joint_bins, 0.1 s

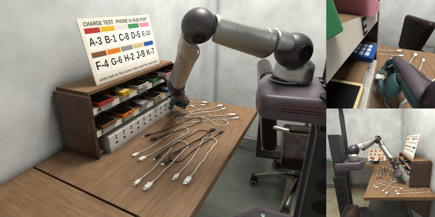R joints -39 74 -47 102 -7 16 145, 554 -132 24, 48 -16 -86, -30 -95 1, 4, tips 15 33 106, 19 60 109, 7 45 62, -10 43 56, -22 42 51. Torso joints 744. Base. Camera 112 922 479, 40 -84 -37, -91 -41 -5

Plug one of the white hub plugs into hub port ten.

129 128 128 127 128 128 128 0 128 128 128 128 128 128 128 128 128 128 128 128 128 128 128 128 128 128 128
